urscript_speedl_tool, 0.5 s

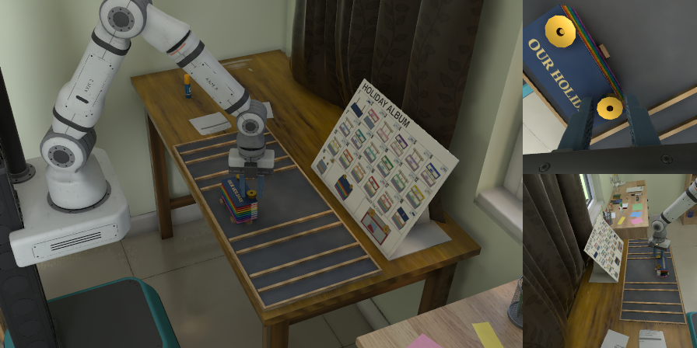R -18 1023 1276, 0 100 0, 100 0 -5, 31. Camera 1112, 0 60 80, 100 -1 0

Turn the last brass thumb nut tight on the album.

speedl(in_tool([0.000, 0.000, 0.001, -0.01, -0.01, -2.09]), a=5)
rq_move(182)
